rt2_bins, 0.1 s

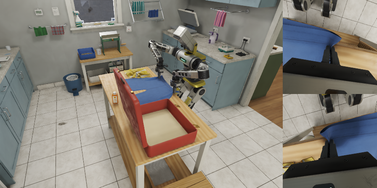R 300 -152 873, 0 0 -100, 2 100 0, 4. L 307 184 874, 0 0 -100, 2 100 0, 4. Base. Camera 1180 1382 1818, -33 -76 -56, -92 40 -1

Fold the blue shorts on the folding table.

0 128 128 128 128 128 128 255 128 132 128 128 128 128 185 128 128 128
